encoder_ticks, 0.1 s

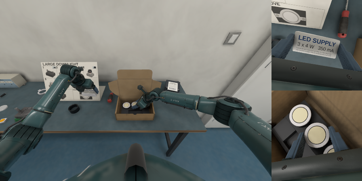R joints 66 23 -92 74 -99 35 -14, 564 2 845, 30 56 -77, 88 -47 0, 53. L joints 44 32 -24 82 -141 93 10, 596 314 944, 35 -3 -94, -9 -100 0, 96. Torso joints 440. Base. Head 0 41. Camera 113 0 1375, 75 0 -66, 0 -100 0
2801,2315,1007,2892,920,2447,1888,53,2549,2411,1778,2976,441,3103,2164,96,440,0,0,2048,2049,2518

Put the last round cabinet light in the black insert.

2793,2314,1009,2884,926,2439,1876,63,2549,2412,1778,2977,441,3104,2165,92,440,0,0,2048,2048,2517
